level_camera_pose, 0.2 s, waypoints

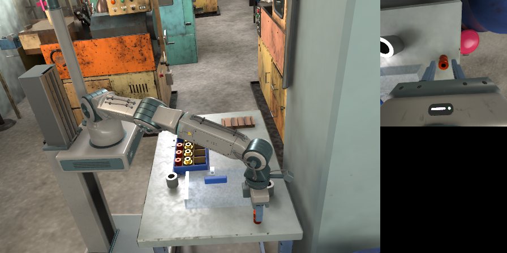R 128 752 684, 0 100 0, -2 0 -100, 40. Base. Camera 796, -6 52 85, 99 11 0
R532688421500600500498500400040 B500500500

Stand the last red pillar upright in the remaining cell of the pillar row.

R532688421500600500498500400018
